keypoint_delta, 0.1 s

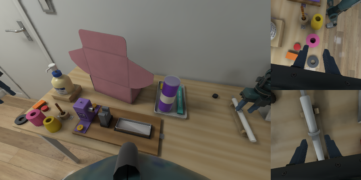R 548 476 349, 1 100 -1, 97 -1 -26, 43. L -533 353 321, 46 87 -16, -32 -1 -95, 37. Base. Head -3 44. Camera 535, 0 70 72, 100 0 0

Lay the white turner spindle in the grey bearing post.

R496522484498500500498500500 L500500500 B500500500
